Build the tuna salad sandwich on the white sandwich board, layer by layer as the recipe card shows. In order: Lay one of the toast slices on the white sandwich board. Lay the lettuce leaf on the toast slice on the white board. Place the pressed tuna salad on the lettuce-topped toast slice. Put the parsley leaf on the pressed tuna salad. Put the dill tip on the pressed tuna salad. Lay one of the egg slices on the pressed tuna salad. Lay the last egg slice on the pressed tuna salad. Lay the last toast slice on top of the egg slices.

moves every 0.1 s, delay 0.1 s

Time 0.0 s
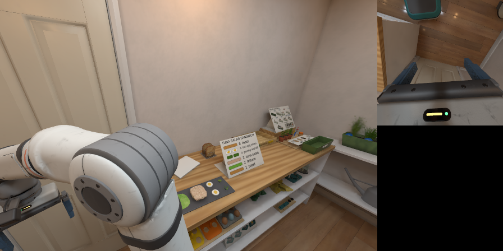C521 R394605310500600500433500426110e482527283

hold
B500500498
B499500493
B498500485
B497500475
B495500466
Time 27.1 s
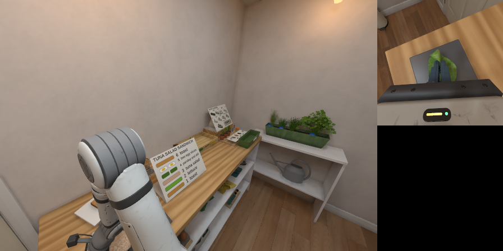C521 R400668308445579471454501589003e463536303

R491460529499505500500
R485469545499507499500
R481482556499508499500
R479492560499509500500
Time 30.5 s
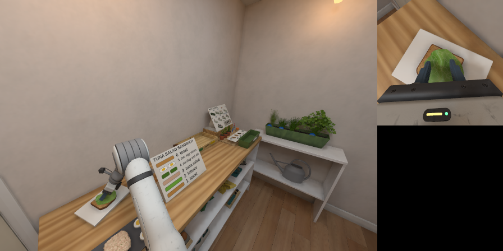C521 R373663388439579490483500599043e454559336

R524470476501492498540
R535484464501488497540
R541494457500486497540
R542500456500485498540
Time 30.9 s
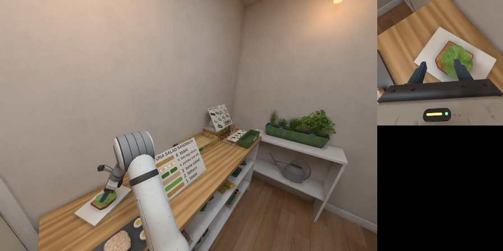C521 R383652378443580484473499596064e461548328

R543502456500485499537
R543501455499485499500
R543501455499486500500
R543502455499486501500
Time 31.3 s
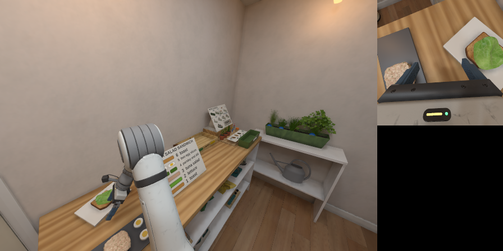C521 R404652357449581471450500587104e470540320

R543502456499486501500
R540503457498487501500
R530512461498490501500
R518522467498493501500
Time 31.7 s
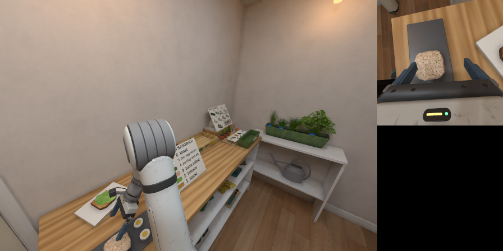C521 R421653338454580461435500576110e478534312

R506524479
R499519489499498500500
R498511496500499500500
hold
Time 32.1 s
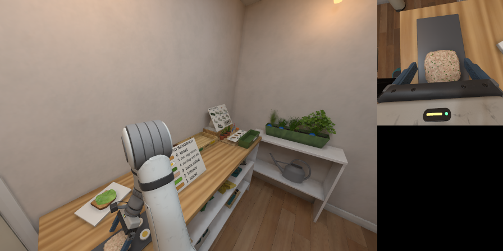C521 R423662330455579458431500573110e476536314

hold
hold
R499505500
R499511500500500500497
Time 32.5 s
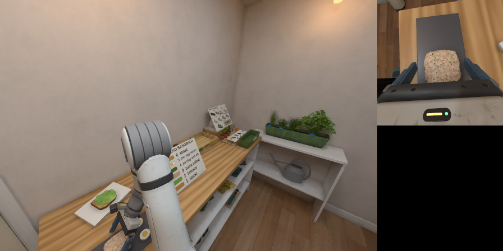C521 R423663330455579458431500573110e475536315

R499513500500500500508
R499512500
R500507499
R500502500500500500497
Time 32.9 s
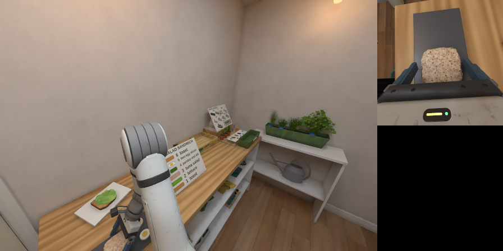C521 R423668330455579458431500573108e472539319

hold
R500500500
R500500500500500500497
hold
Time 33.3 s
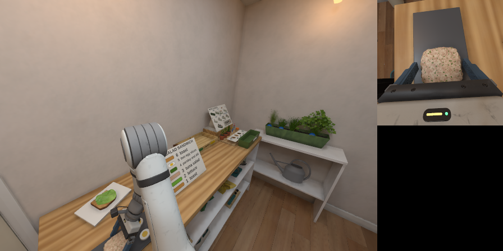C521 R423668330455579458431500573101e472539319

R500500500500500500497
hold
R500500500500500500497
hold
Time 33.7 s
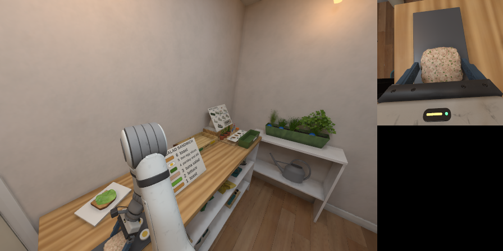C521 R423668330455579458431500573096e472539319

R500500500500500500497
hold
R500500500500500500497
hold
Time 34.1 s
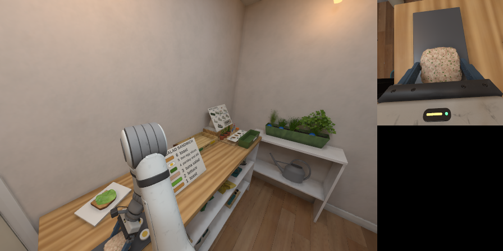C521 R423668330455579458431500573092e472539319

hold
R500500500500500500497
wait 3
R500491500
R499480502500501500500
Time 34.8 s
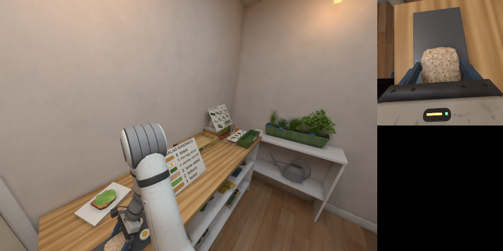C521 R423668330456579457431500573090e472539319

R493470509501505499500
R484467519503510497500
R472477533504517495500
R463490544504523495500
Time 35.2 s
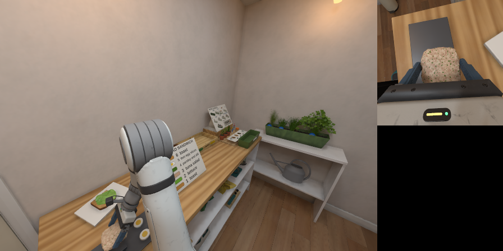C521 R418656336454581465440500580090e477534311

R459498549504527496500
R459499550503529498500
R459499549503529500500
R460499549502529501500
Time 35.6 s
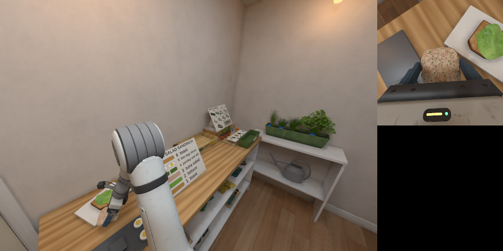C521 R402654354449585486471499596090e472536313

R461499549501529503500
R461499547501529505500
R463503545500528506500
R466508541499525507500
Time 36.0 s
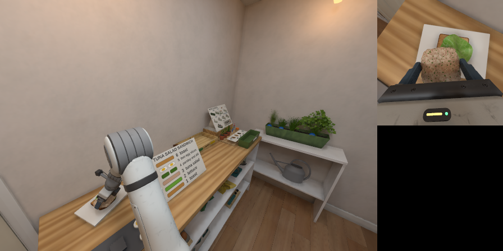C521 R385654375445583510514497599090e463542318

R476517530500518506500
R486525518501510504500
R494524508501504501500
R498518503
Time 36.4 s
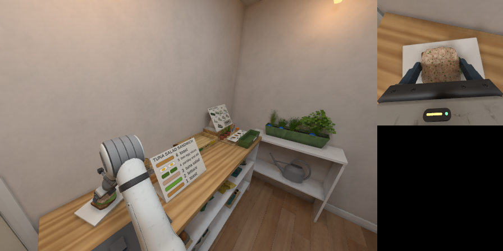C521 R374662389444579525541500591090e454550325

R500509500
R500503499500501500516
hold
R500500500500500500500
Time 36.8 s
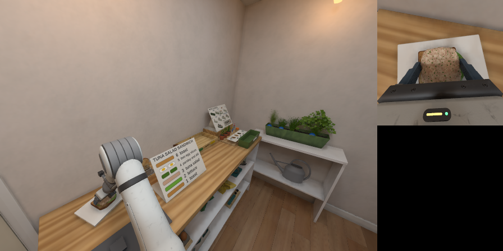C521 R373666389444579525541500591090e451553327

R501500500
hold
hold
hold
hold
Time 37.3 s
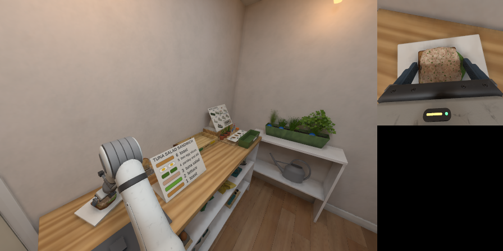C521 R373666389444579525541500591106e452553327

R500492500
R501483499
R509473497500497499500
R521469493500494497460
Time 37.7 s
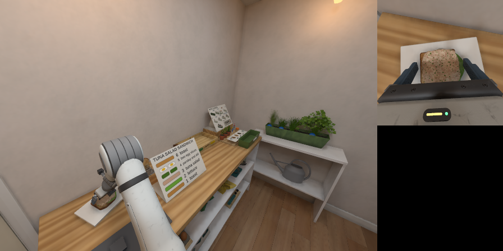C521 R374661389444579525541500591106e453551326

R539477487500490495460
R555491481500487494460
R561500480499485494460
R562503479499485494460
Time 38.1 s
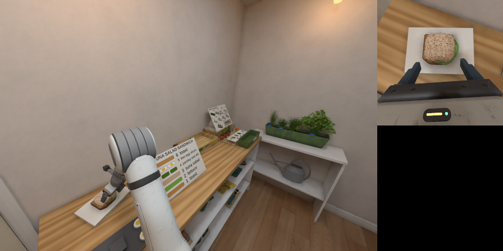C521 R392653383447583517525497597088e464542320

R562504479498486496467
R562504479498487497500
R562504479498488499500
R561504479498489500500
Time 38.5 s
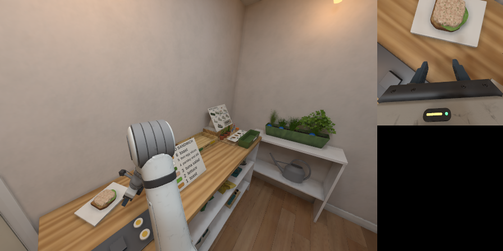C521 R419654374449586504505498600052e477536316

R561503479498491501500
R561503480498492503500
R561503480499494504500
R558504481499497505500
